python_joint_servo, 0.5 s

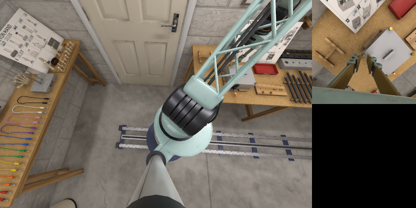R joints 89 42 116 -1 22 -166, 38 -687 949, 0 0 -100, -98 22 0, 26. Torso joints 224. Base. Head -45 69. Camera 19 171 1627, 26 -26 -93, -71 -71 0
arm.servo_j([1.558, 0.732, 2.023, -0.010, 0.385, -2.901])
arm.gripper.move(0.026)
torso.move(0.224)
base.move(0.000, 0.000, 0.000)
head.move(-0.787, 1.199)

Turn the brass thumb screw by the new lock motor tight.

arm.servo_j([1.559, 0.746, 2.022, -0.008, 0.375, -2.902])
